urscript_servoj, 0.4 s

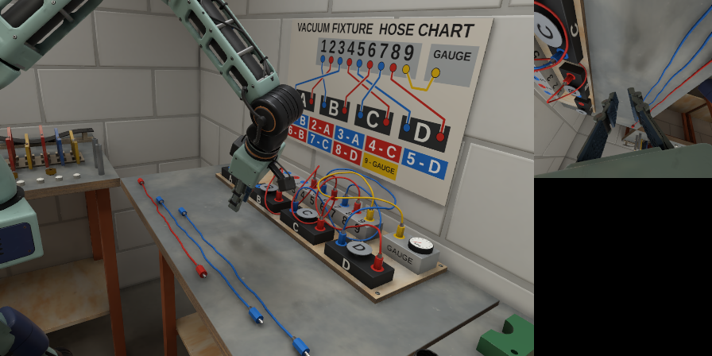R joints 12 41 -32 105 59 70 -5, 480 -139 948, 21 54 -82, -91 -21 -37, 24. Torso joints 385. Base. Camera -4 -705 1287, 66 66 -36, 72 -69 6
servoj([0.2128, 0.7170, -0.5549, 1.8248, 1.0258, 1.2208, -0.0951])
rq_move(211)
set_torso([0.385])
set_base([0.000, 0.000, 0.0000])

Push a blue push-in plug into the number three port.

servoj([0.2428, 0.8272, -0.4893, 1.8722, 1.1255, 1.3755, 0.0730])
rq_move(212)
set_torso([0.386])
